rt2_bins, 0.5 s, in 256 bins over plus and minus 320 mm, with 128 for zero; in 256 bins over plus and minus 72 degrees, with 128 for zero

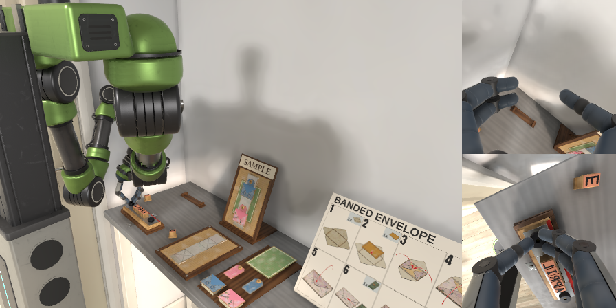R 359 334 54, 1 0 -100, 91 -41 1, 8, tips 0 -16 144, 12 8 146, -12 11 147. L 548 323 362, 83 5 -56, 32 -86 40, 51, tips 0 34 131, 12 -33 133, -12 -33 133. Base. Camera -319 -789 727, 70 62 -36, 66 -75 0

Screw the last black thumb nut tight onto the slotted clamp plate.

0 128 128 128 128 128 22 255 128 130 127 128 127 128 128 127 128 128 128 128 128 128 128 153 128 128 128 128 128 128 128 128 128 128 128 128
